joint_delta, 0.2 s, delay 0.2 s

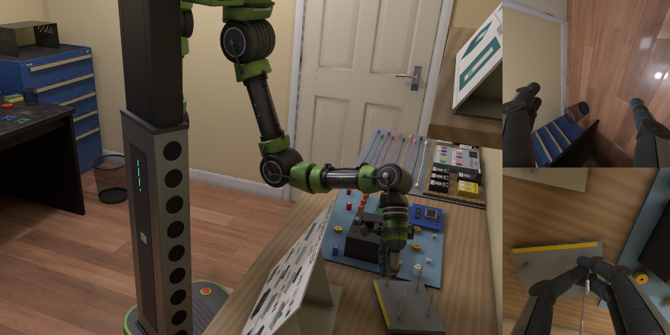R joints 76 17 91 -32 -81 -130, 148 -749 912, -1 -2 -100, 63 78 -2, 0, tips 0 -4 141, 12 -4 143, -12 -14 136. L joints 81 -1 87 0 -83 -46, 216 647 766, 54 41 -74, -62 -40 -67, 126, tips 0 75 145, 12 -74 147, -12 -74 147. Torso joints 671. Base. Camera -724 -1295 1620, 56 72 -41, 80 -60 3

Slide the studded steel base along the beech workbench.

R498490500508502502500t500527482i500484489m500496497 L499499503500499501500 B500500500
